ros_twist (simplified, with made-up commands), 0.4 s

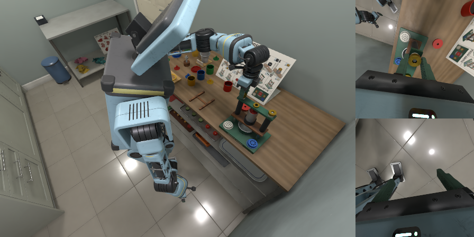R 118 -300 393, 0 0 -100, -2 -100 0, 110. L 498 -66 1104, 0 0 -100, 80 61 0, 31. Base. Camera 142 -610 1716, 2 60 -80, 99 -14 -8

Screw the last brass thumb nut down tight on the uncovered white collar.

right_twist: {linear: {x: 0.000, y: 0.000, z: 0.000}, angular: {x: 0.00, y: 0.00, z: 0.00}}
right_gripper: {position: 0.110}
left_twist: {linear: {x: 0.000, y: 0.000, z: 0.000}, angular: {x: 0.01, y: -0.01, z: 1.83}}
left_gripper: {position: 0.046}
cmd_vel: {linear: {x: 0.000, y: 0.000}, angular: {z: 0.000}}
